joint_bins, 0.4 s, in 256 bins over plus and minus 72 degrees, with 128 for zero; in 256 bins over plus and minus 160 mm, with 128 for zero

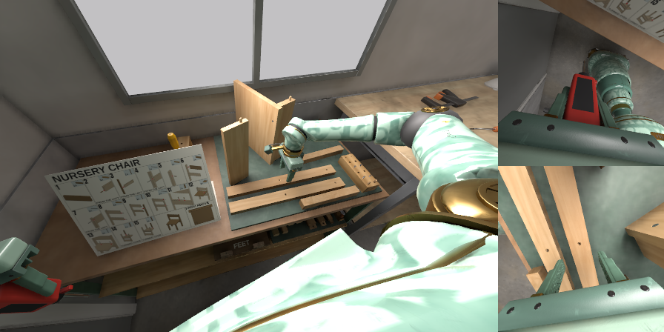R joints 70 63 -91 100 -129 82 -60, 428 -358 83, 0 0 -100, 97 -23 0, 62. L joints 56 69 -52 124 -140 138 0, 318 323 237, -29 0 -96, -1 -100 0, 42. Torso joints 366. Base. Head -27 50. Camera 125 -35 627, 57 -29 -77, -45 -89 0

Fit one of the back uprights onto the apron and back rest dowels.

128 127 128 127 128 128 127 145 128 128 128 128 128 128 128 74 128 128 128 128 128 128
